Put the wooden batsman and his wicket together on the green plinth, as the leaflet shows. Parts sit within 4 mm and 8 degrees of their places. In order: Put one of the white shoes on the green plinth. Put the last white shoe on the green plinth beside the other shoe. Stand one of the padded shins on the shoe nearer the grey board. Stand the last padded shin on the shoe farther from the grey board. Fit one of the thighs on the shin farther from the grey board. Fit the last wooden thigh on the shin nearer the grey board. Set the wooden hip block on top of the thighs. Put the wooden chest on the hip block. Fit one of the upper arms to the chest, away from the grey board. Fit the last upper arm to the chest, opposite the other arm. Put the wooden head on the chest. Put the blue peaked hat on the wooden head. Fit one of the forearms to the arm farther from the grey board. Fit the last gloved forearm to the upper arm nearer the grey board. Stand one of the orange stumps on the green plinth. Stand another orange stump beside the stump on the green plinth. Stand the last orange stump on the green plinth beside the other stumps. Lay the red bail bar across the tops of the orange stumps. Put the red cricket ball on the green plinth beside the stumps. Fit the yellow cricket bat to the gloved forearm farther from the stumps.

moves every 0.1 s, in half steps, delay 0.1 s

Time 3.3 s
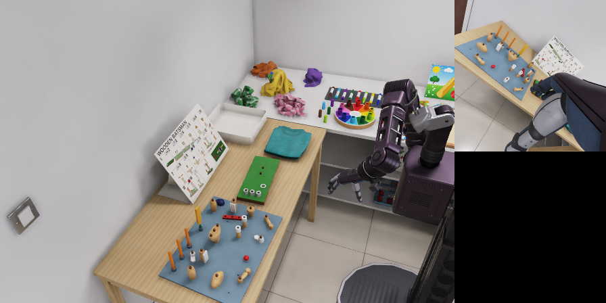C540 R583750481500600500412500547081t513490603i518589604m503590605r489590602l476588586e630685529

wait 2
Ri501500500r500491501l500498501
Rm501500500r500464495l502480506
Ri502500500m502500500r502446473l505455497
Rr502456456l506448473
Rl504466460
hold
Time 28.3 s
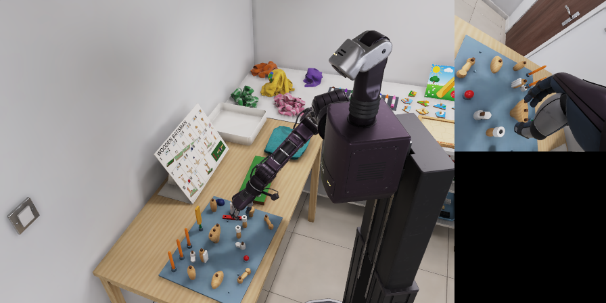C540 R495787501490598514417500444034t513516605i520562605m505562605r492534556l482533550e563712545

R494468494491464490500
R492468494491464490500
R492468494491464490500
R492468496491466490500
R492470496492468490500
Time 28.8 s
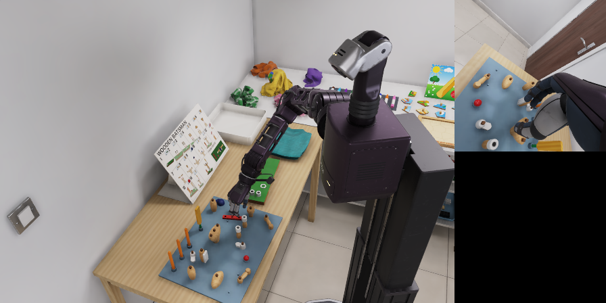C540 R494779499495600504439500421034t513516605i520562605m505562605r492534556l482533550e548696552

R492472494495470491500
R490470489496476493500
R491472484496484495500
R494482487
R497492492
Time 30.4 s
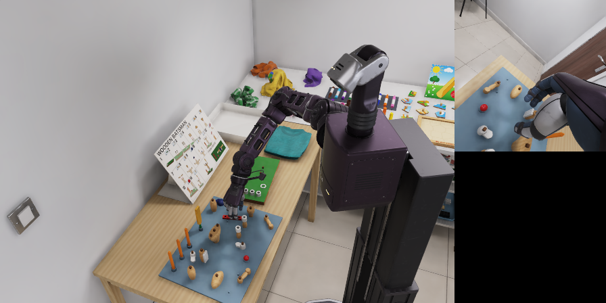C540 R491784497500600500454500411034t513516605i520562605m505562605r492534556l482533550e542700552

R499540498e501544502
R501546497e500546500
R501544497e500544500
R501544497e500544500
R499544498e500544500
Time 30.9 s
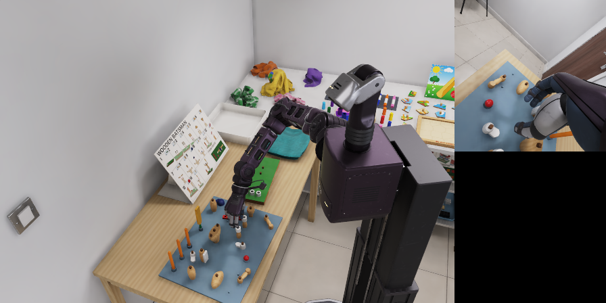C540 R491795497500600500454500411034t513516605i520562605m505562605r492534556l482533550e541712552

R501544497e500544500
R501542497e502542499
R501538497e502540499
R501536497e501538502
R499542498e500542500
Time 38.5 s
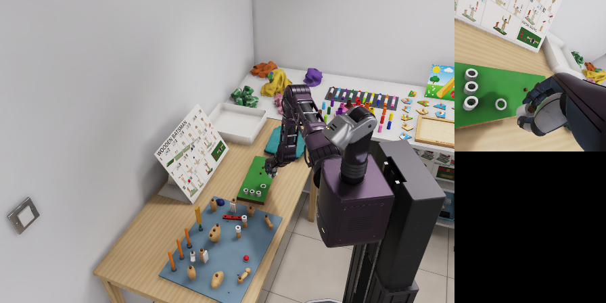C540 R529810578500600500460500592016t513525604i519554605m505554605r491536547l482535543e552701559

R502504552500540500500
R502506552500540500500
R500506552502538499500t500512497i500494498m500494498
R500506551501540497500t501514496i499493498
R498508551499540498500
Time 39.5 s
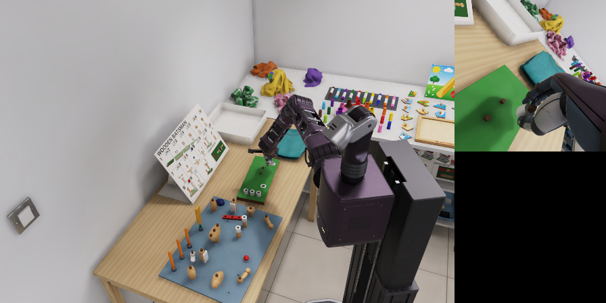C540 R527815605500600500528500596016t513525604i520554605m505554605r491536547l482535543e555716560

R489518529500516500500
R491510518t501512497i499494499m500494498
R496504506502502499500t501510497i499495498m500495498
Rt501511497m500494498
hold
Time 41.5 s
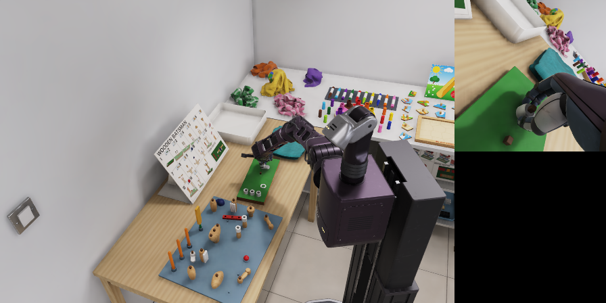C540 R522826610501600502529498596016t513525604i520554605m506554605r491536547l482535543e555736557

hold
Rt501510497i499495498m500495498
hold
hold
R501496497
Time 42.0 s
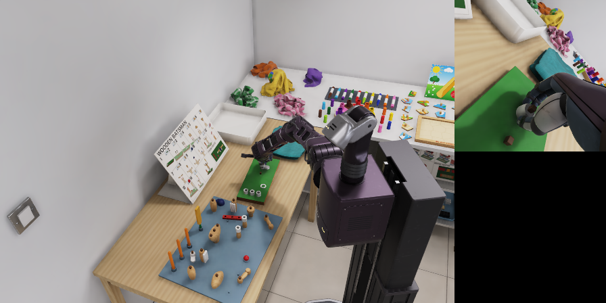C540 R522826610501600502529498596016t513525604i519554605m505554605r491536547l482535543e555736557

hold
hold
hold
R501502497
R501504497
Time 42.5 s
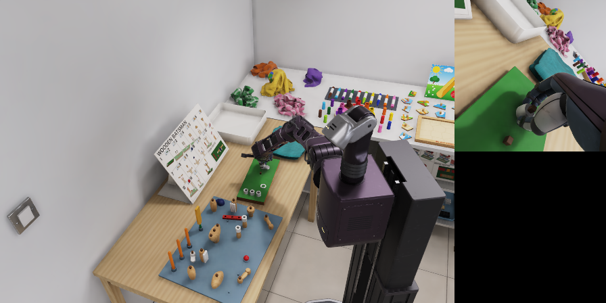C540 R522826610501600502529498596016t514525604i519554605m505554605r491536547l482535543e555736557

R501506497
R499508498t500508498i500496499m500497499
Rt500503500i500499500m500499500
Rt500499500i500501500m500501500
R501498497t500497500i500503500m500503500
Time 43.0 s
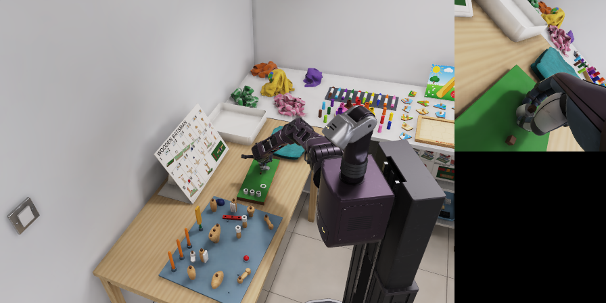C540 R522827610501600502529498596018t513524605i520555605m505554605r491536547l482535543e555738556

Rt500495500i500505500m500505500
Rt500496500
Rt500497500i500501500r500499502l500499502
Ri500501500r500499503l500499503
R501496497t499499500m500501500r500498506l501498505
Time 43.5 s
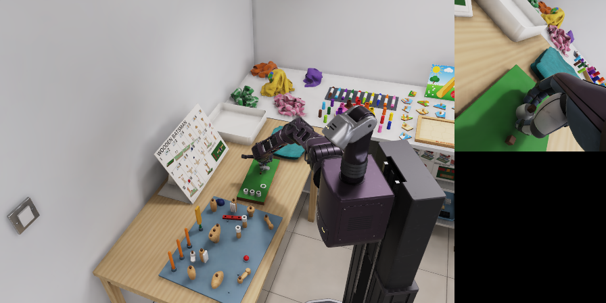C540 R522827610501600502529498596027t513520605i520559605m505559605r491535548l481534544e555738556

R499478498r500500504l500499503
R498458494r500500502l500500503
R486448477r500500502l500500501
R472450454t500494500i500506500m500506500l501500501
R455456428500496500500t500486500i500513500m500514500l501500501
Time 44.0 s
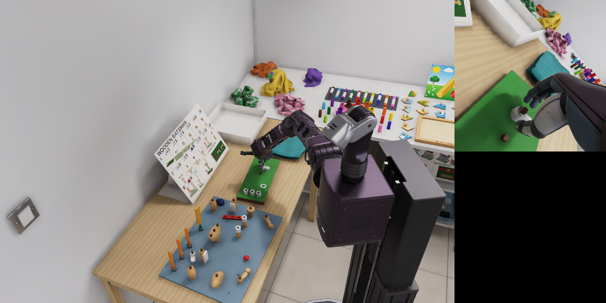C540 R520819606501600503529497596030t513518605i520561605m505561605r491534553l482533548e555728559

R446464413500492500500r500500502
R440470406498490501500i500508500m500508500l500500501
R439474404498490501500
R438476402497490499500
R440478406498490501500
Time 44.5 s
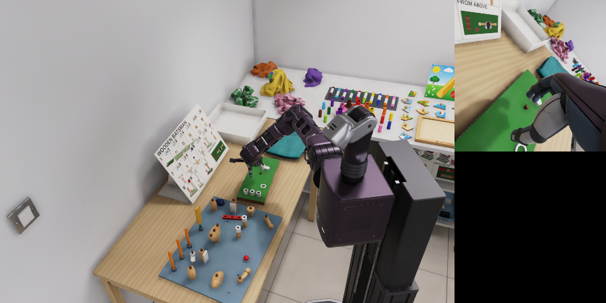C540 R505811583501600502522498598056t513505605i520573605m505574605r491534555l482533549e553726559

R452484425498492501500
R465490444500494500500e479512494
R475494458500496500500e465490497
R477494461498496501500e459478497
R477492461498496501500e463478495
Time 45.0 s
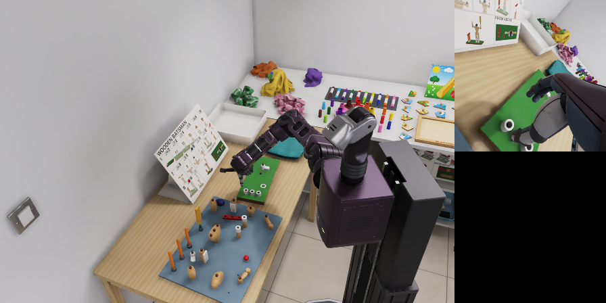C540 R496808568501600502517498599056t513505605i520573605m505574605r491534555l482533549e547727558

R476492459500496500500e458476493
R473492456500496500500e450478489
R470492455500496500500e454478488
R472492454500496500500e455484485
R463492440500494500500e440478478
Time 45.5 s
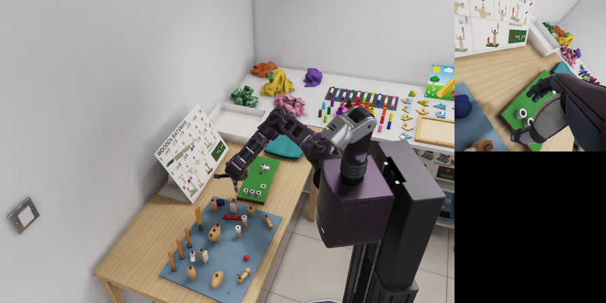C540 R489807558500600502513498599056t513505605i520573605m505574605r491534555l482533549e536722555

R451490421500492500500e421478465
R441488410500490500500e411474454
R441490404499490498500e410480443
R441494404499490498500e417486439
R440498402500490500500e420496431
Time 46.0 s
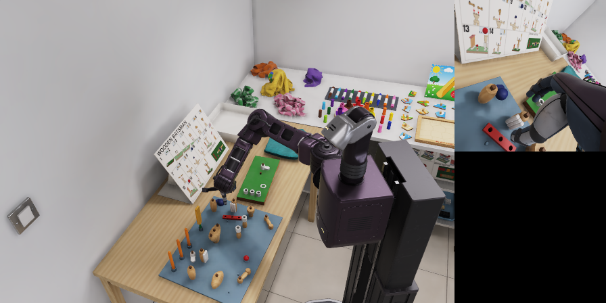C540 R475805536500600501505499600056t513505605i520573605m505574605r491534555l482533549e514717543

R438500402498490501500e428500429
R440502402498490501500e436508426
R441508404500490500500e443516422
R440514402500490500500e443512411
R441520406498490501500e448514406
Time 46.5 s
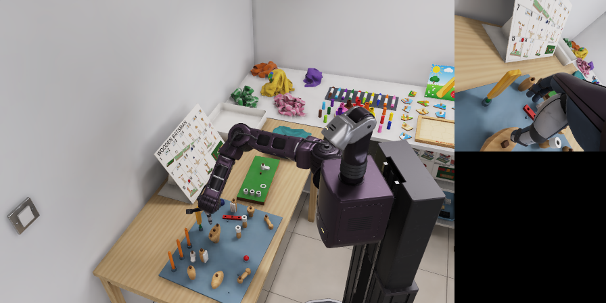C540 R461806514500600501497499600056t513505605i520573605m505574605r491534555l482533549e501718527

R441526406498490501500e458524404
R446534413498490501500e471540411
R453542423501490502500e479552412
R464546436501492502500
R474544452499494503500
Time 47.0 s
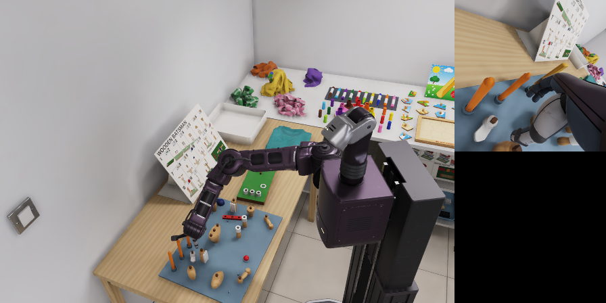C540 R447816491501600500488500599056t513505605i520573605m505574605r491534555l482533549e491729499

R485532473
R494514489
hold
hold
hold
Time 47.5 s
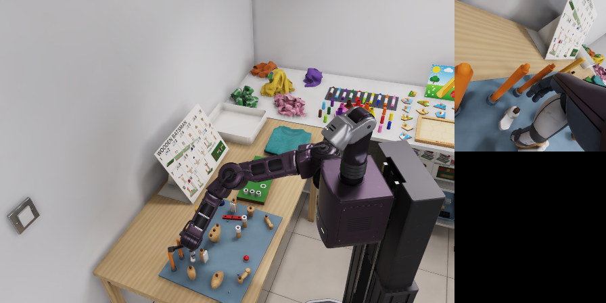C540 R445820487500600499487500599056t513505605i520573605m505574605r491534555l482533549e491734494

hold
R497514497502504499500
R494528496502508499500
R496538493500508500500
R498536494500508500500
R501534497
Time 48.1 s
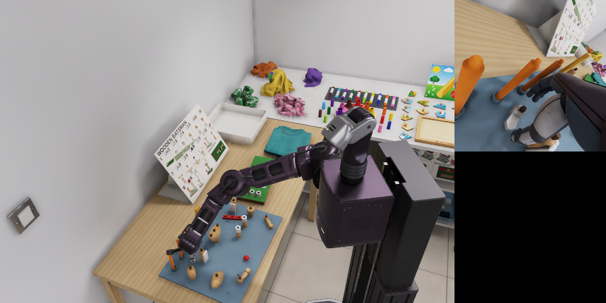C540 R443826487500600500492500600056t513505605i520573605m505574605r491534555l482533549e493742487

R502528499t500504500i500495500m500495500l501499501
R502518499
R501512497t500504500
Rt500505500i500498500
Rt500502500
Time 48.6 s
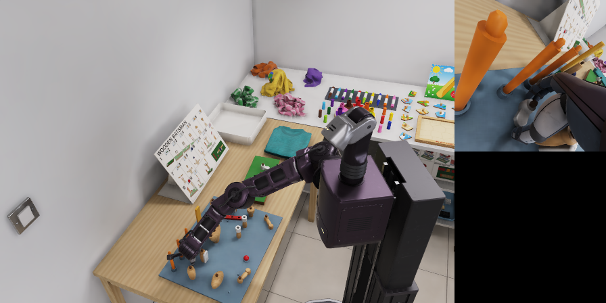C540 R443832487501600500493500600047t513509605i520569605m505569605r491534555l482532550e496747483

Rt500505500i500497500m500497500l500500499
Ri500495500m500495500l500501500
Rt500504500i500495500m500495500
Rt500499500i500498500m500495500
Rt500504499m500499499
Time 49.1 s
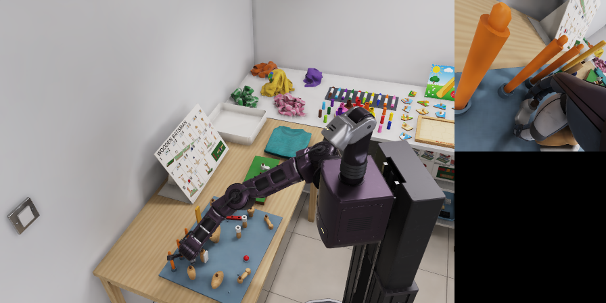C540 R443832486500600500493500600040t513512605i520565605m505565606r491534555l482533550e496747483

R502498499t501511499i500497500m500497499r500500498l500500498
Rt501517497i499494499m500495498
Ri499493499r500500497
Rt501515497i499491498m500492498l501500498
Rm500491498r500500498
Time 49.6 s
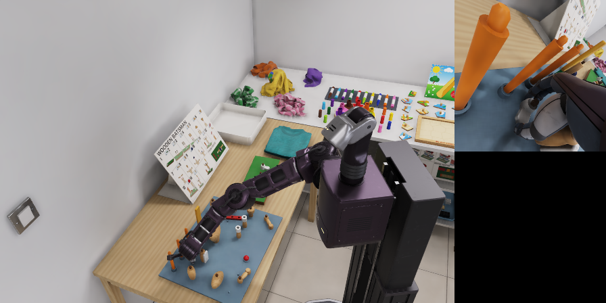C540 R443832487500600500493500600038t513515604i520565605m505565605r491534553l482533548e496747483

Rr500500498l501500498
Rr500500498l500500498
R501496497
R502478499t501516497i499492499m500493498r500500498l500500498
R503456501
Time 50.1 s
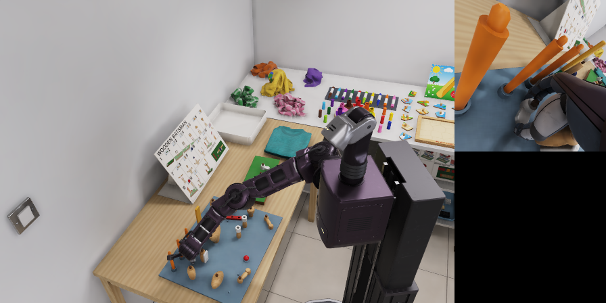C540 R443831486500600500493500600037t513514604i520564605m505564605r492534550l482533546e495746484

R510434511500496500500e475424563
R518422523500490500500r500501498l500501499
R532416544500484500500
R543416560500480500500
R554424573499476498500
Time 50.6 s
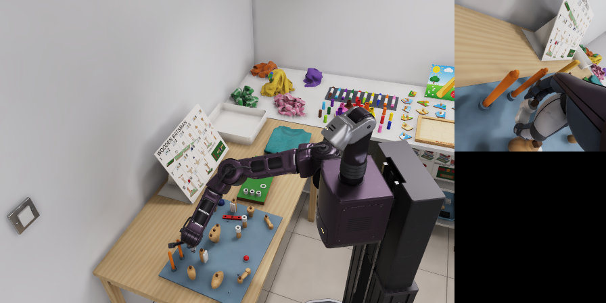C540 R447814493499600500485500599037t513514604i520564605m505564605r492535548l482534544e491724506

R557436578501476497500e535428604
R561448583501476497500e546434601
R562454587499476498500
R566460590499476498500
R566466590499476498500e595484608
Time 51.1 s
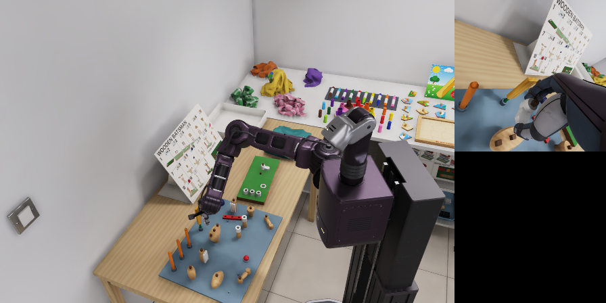C540 R461799514500600500464500593037t513514604i520564605m505564605r492535548l482534544e505709533

R566472590500476500500e616508609
R566474592500476500500e638526606
R566478592502476499500e653532588
R566482592502478499500e655532567
R566486592500478500500
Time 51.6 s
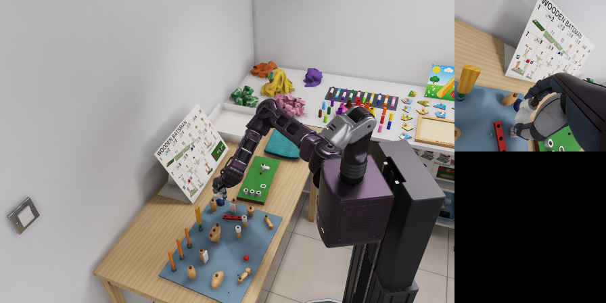C540 R478793538500600500445500584037t513514604i520564605m505564605r492535548l482534544e539714557

R567490596500476500500e650516533
R567494596503476501500e638508517
R567498596503476501500
R566502596500476500500
R565504594500476500500
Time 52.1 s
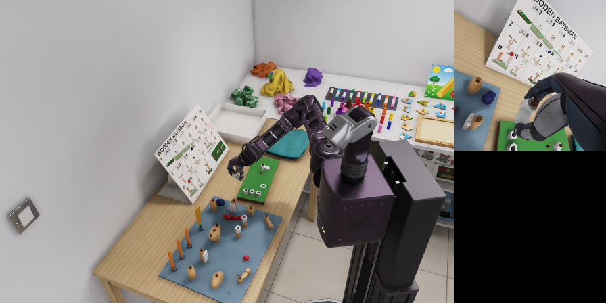C540 R494791562500600500429500570037t513514604i520564605m505564605r492535548l482534544e572716561

R564512593500476500500
R564518591500476500500
R564524593500476500500
R560528587502476499500
R545528567503480501500
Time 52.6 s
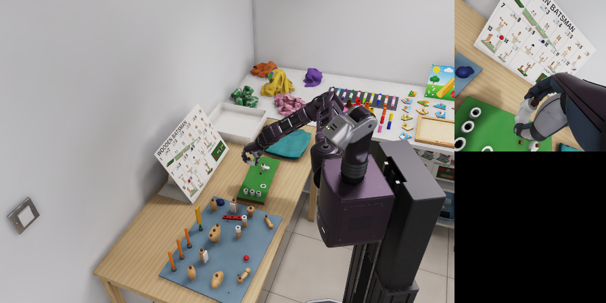C540 R511796586500600499416500554037t513514604i520564605m505564605r492535548l482534544e581709560

R528526546503486501500
R520522535503490501500
R521524533502490499500
R523536530500490500500
R525560532499486498500
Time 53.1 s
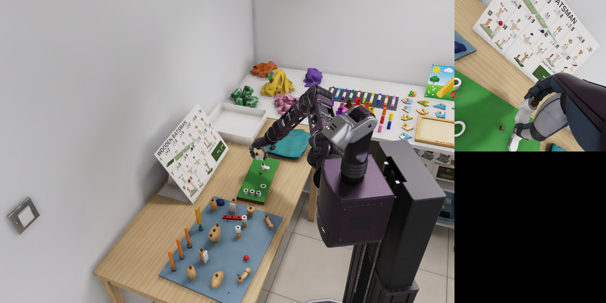C540 R518802598499600501410499543037t513514604i520564605m505564605r492535548l482534544e566706561

R522572529500484500500
R513570515500486500500t500516497m501493499r500501499l500501499
R503552501502492499500
R499526496502496499500
hold
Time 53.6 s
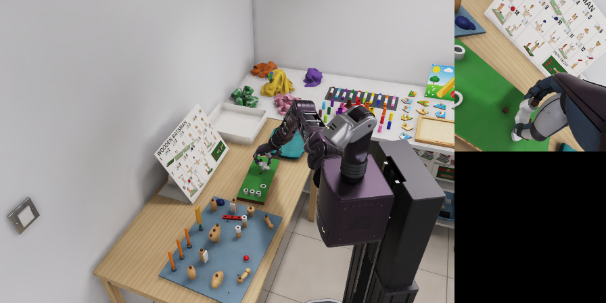C540 R522818603500600500406499534038t512514604i520564605m506565605r492535547l482535543e557720560

hold
hold
R499506485502502499500
R498514475504504501500
R498522473505506503500
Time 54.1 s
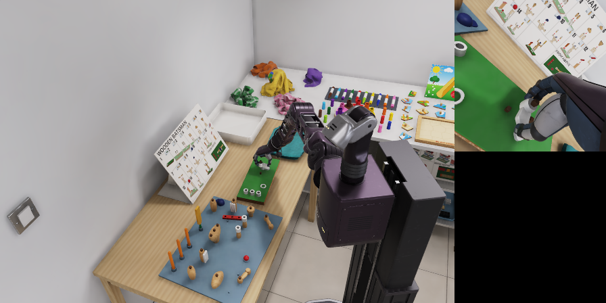C540 R522819602499600501406499534038t512514604i520564605m506565605r492535547l482535543e557720560

R499526479505506503500
R500524487t502515497r500501500
R498516494
R499510498
R499508498
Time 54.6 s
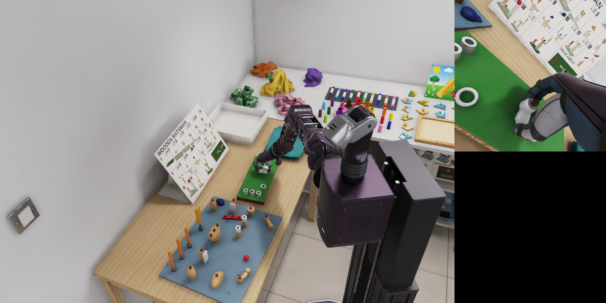C540 R521824599498600504407497537038t512514604i520564605m506565605r492536547l482535543e555724560

R501508497
R499508496
hold
hold
hold
